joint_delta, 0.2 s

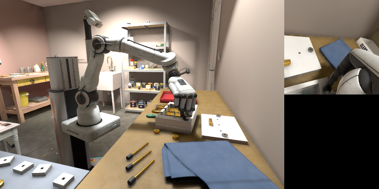R joints -15 17 93 -53 61 54, 701 83 91, 0 0 -100, 81 -59 0, 7, tips 21 45 176, 22 83 178, 9 64 90, -14 60 80, -31 60 72. Torso joints 375. Base. Camera 931 -650 385, -54 81 -24, 84 55 -2

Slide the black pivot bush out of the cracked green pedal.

R499500501497500503493t500504499i501497499m500500499r500501500l500500500 B500500500
